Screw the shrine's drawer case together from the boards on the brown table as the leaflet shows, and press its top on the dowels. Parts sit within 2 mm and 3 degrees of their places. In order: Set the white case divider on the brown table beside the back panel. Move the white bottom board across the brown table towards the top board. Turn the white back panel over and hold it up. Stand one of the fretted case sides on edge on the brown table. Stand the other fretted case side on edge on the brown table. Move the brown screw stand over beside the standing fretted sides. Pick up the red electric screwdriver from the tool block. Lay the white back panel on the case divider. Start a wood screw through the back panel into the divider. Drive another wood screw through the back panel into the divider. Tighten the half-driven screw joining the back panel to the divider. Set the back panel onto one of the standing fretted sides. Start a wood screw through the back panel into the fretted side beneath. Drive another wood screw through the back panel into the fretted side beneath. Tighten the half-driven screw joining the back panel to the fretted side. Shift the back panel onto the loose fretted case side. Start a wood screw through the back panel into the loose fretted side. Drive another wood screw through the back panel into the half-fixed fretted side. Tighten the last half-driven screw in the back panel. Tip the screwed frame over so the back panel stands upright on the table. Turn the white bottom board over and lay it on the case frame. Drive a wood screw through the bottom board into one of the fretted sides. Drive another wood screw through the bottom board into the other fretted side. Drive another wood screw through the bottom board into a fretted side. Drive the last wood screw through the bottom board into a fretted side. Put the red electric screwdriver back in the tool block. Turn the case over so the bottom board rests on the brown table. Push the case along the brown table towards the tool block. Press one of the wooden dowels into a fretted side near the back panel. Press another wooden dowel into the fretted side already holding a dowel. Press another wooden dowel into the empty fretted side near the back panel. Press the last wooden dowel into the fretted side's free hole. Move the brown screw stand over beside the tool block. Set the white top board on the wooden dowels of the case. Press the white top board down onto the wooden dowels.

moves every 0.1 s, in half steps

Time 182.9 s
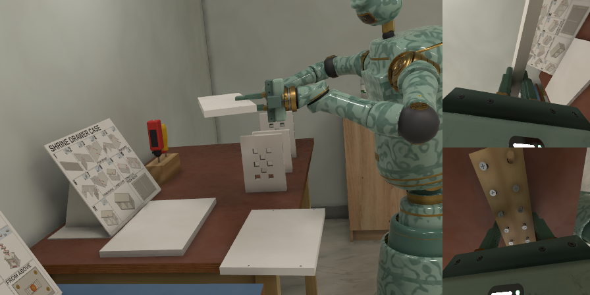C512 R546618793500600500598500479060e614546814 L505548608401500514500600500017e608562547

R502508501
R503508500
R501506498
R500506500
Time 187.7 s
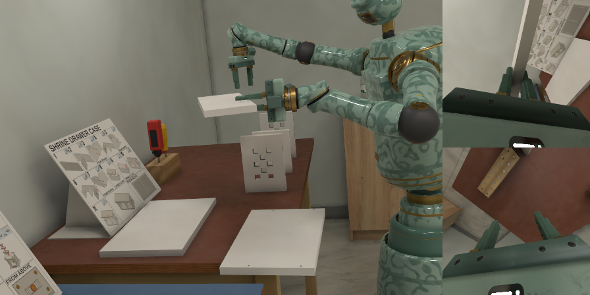C512 R517555800500600499435500424072e584528794 L506549607401500514500600500017e608562547

R492478504502452501500e489486482
R495488503500474500500
hold
hold
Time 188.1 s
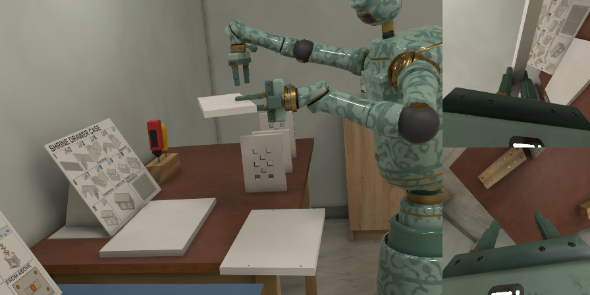C512 R516553801500600499449500414072e582526791 L506549608401500514500600500017e608562547

hold
R503500500
hold
B501500501
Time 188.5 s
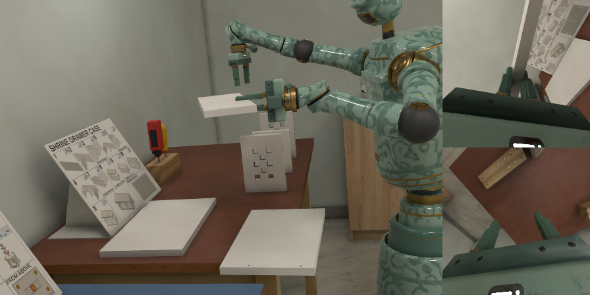C512 R516553801500600500448500414072e582526791 L506549607401500514500600500017e608562547

B503501502
B505502505
B508503507
B510504509
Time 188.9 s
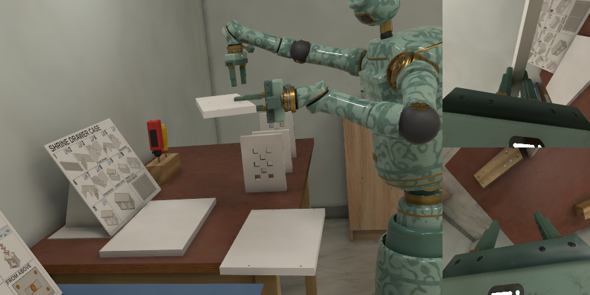C512 R511553798500600500450500414072e578526790 L504548604401500512500600500017e608562546

B513505511
B515506514
B517507516
B519508517
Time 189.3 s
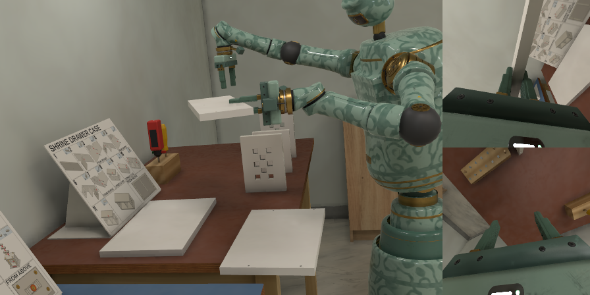C512 R499553789500600500453500412072e568526784 L501549595400500508500600500017e607562542

B521508518
B522509520
B523509521
B524510522
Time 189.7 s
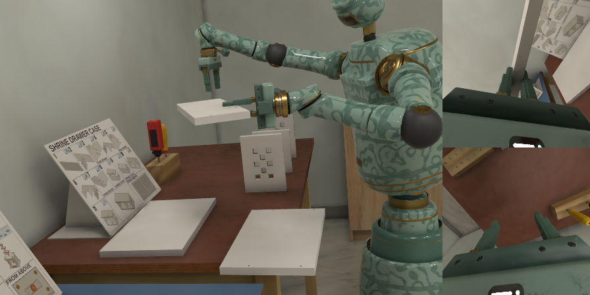C512 R484553776500600500459500409072e553526775 L496549583400500502500600500017e605562536

B525510523
B526510523
B526510523
B526511523
